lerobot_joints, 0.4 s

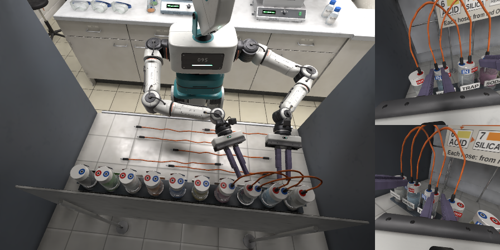R joints 78 2 -86 81 5 -59 77, 668 150 170, 91 35 -23, 37 -93 4, 21. L joints 69 66 -75 107 13 -34 69, 677 309 171, 97 -13 -23, -14 -99 -6, 21. Torso joints 361. Base. Camera 930 -69 907, -55 0 -83, -1 100 1
{"right_j1.pos": 78.4, "right_j2.pos": 1.6, "right_j3.pos": -85.6, "right_j4.pos": 80.7, "right_j5.pos": 4.9, "right_j6.pos": -59.1, "right_j7.pos": 76.9, "right_grip.pos": 17, "left_j1.pos": 69.3, "left_j2.pos": 66.5, "left_j3.pos": -74.9, "left_j4.pos": 107.1, "left_j5.pos": 12.9, "left_j6.pos": -34.0, "left_j7.pos": 69.1, "left_grip.pos": 17, "t1.pos": 361.2, "forward.pos": 0.0, "left.pos": 0.0, "turn_left.pos": 0.0}

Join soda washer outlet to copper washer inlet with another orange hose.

{"right_j1.pos": 85.9, "right_j2.pos": 10.1, "right_j3.pos": -86.7, "right_j4.pos": 89.9, "right_j5.pos": 27.6, "right_j6.pos": -59.2, "right_j7.pos": 60.9, "right_grip.pos": 17, "left_j1.pos": 85.0, "left_j2.pos": 70.5, "left_j3.pos": -86.8, "left_j4.pos": 107.1, "left_j5.pos": 45.9, "left_j6.pos": -31.3, "left_j7.pos": 34.5, "left_grip.pos": 17, "t1.pos": 359.8, "forward.pos": 0.0, "left.pos": 0.0, "turn_left.pos": 0.0}
